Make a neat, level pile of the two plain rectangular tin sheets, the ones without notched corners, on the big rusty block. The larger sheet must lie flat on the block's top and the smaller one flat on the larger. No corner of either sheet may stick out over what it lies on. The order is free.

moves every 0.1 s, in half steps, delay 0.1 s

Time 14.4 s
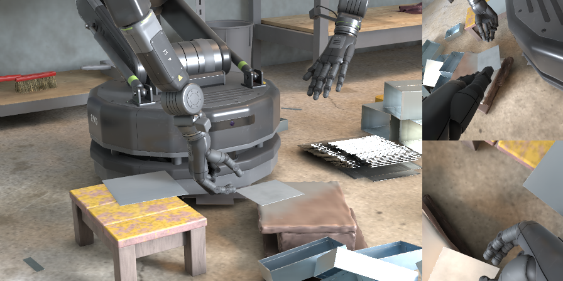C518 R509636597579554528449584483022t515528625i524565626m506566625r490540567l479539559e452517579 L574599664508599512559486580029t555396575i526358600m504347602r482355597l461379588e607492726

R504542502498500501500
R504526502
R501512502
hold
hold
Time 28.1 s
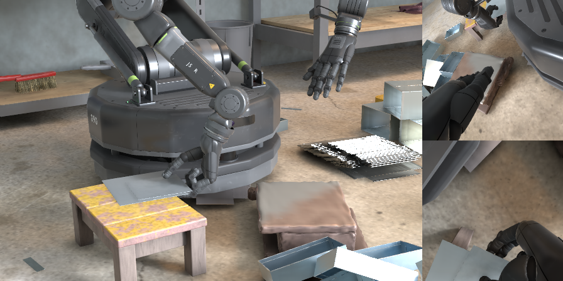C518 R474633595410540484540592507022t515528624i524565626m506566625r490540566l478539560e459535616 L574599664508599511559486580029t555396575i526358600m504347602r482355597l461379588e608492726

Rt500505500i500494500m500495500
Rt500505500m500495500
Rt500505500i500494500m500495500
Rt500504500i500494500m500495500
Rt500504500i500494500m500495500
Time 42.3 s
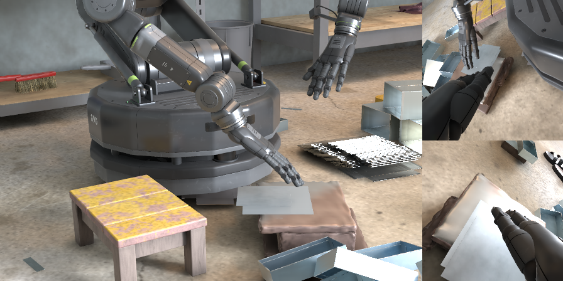C518 R519636597486599501598514489029t555604575i527643597m505653602r483645597l461623585e444536615 L574599664508599511559486580029t555396575i526358600m504347602r482355597l461379588e608492726

R497542502
R494534499t501500500
R491526502
R488518502t501500500m500499502
R491514502t499500500m499499502
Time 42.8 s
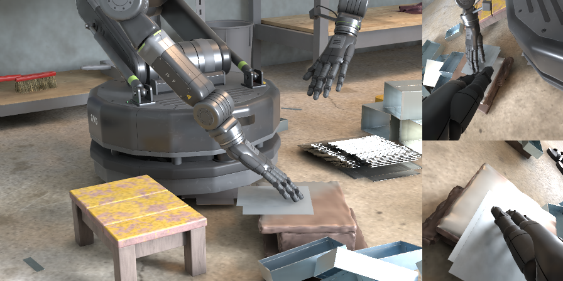C518 R518645597487599501599513489031t557603574i527643597m505656598r483645597l461623585e452535613 L574599664508599511559486580029t555396575i526358600m504347602r482355597l461379588e608492726

R503510500m499496506
R516506500i500499502m499496506
R528506500m499495507r499499501
R531506501i500499501m500495507r499499502
R532506502m500494507
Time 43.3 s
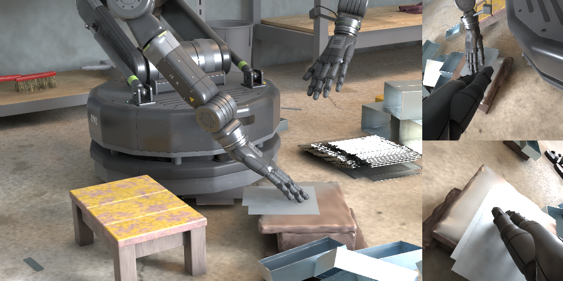C518 R522646597489599501599511489032t556604574i526644597m504658597r482645597l461623585e456535612 L574599664508599511559486580029t555396575i526358600m504347602r482355597l461379588e607492726

R532506502m500494507
R534506504m500494507r500500499
R530506502i501500501m501492509r501500500
R521506501m501491510e570478498
R511506501r501499501
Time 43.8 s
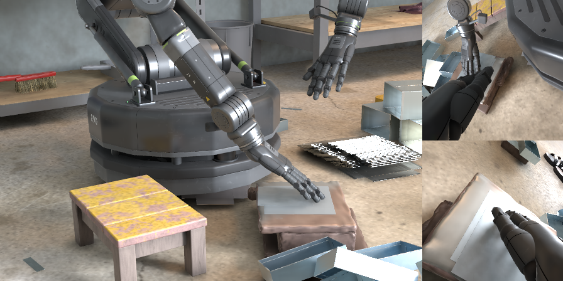C518 R531646597490599500599510488032t556604574i527644597m504657598r482646597l461623585e468533612 L574599664508599511559486580029t555396575i526358600m504347602r482355597l461379588e608492726

R500506500502500509500m501491510r500500499
Ri499500500r500499500
Rm501491510
R495506504 L500498500
R497502502i500501498m500490511r500501500
R500498503
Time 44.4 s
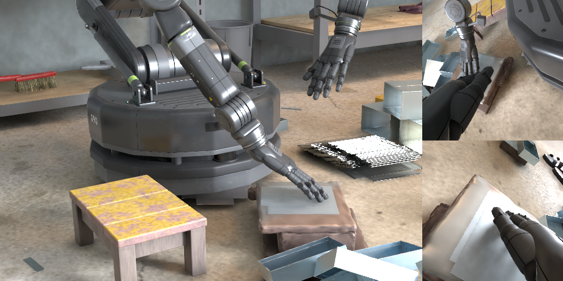C518 R532646597490600500599510488031t556604574i527644597m505656598r483644597l461623585e472531612 L574599664508599511559486580029t555396575i526358600m504347602r482355597l461379588e608492726

R502490503i500500499m500489511e493496482
R504480505i500499501m500489511e477500477
R497474502m501491509
R481468505m501493507
R459468507m501495504
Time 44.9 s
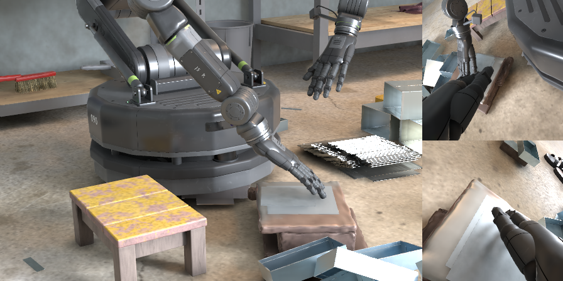C518 R533642597488599501599512489026t556604574i527643597m504646609r483645597l461623585e466532608 L574599664508599511559486580029t555396575i526358600m504347602r482355597l461379588e608492726

R436478510m500507493
R426492510m500509491
R435498511m499509492
R455500508m500505496
R477500506m500502498
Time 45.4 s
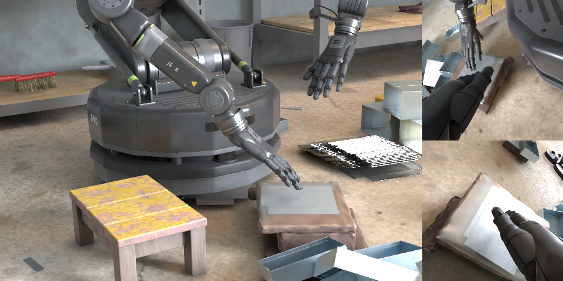C518 R518638599486599501598514488029t556604574i527643597m505651604r483645597l461623585e444534608 L574599664508599511559486580029t555396575i526358600m504347602r482355597l461379588e608492726

hold
hold
R500498500
hold
R500502500
R499512498
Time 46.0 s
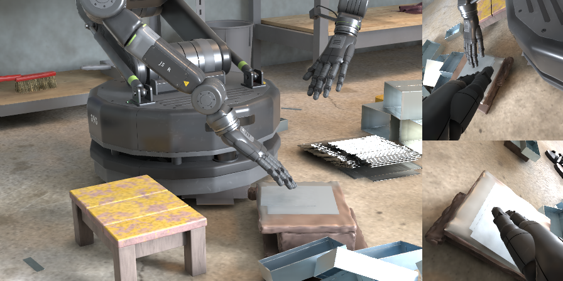C518 R515638600486599501598514489030t556604574i527643597m505653602r483645597l461623585e441534608 L574599664508599511559486580029t555396575i526358600m504347602r482355597l461379588e608492726

R498522497
R498526497
R497524500
R494518499
R494512499
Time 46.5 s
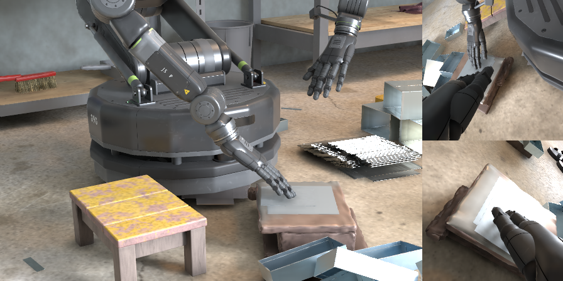C518 R515643599486599501598514489030t556604574i527643597m505654601r483645597l461623585e446534608 L574599664508599511559486580029t555396575i526358600m504347602r482355597l461379588e608492726

R499508498
R505504496
R509502493m499496505
R513502490
R515502490m498495506
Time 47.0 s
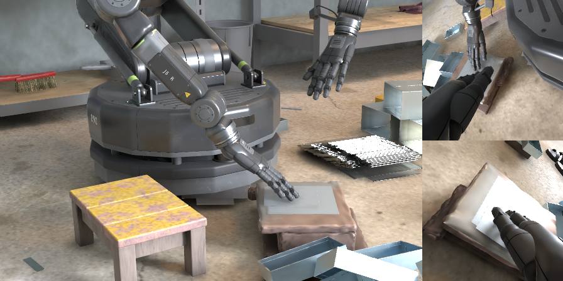C518 R516644598488599501599512489031t556604574i527643597m505656599r483645597l461623585e449534607 L574599664508599511559486580029t555396575i526358600m504347602r482355597l461379588e607492726

R515502490m498495506
R514502492m498494506
R513502490m499494507
R511504491
R506504495
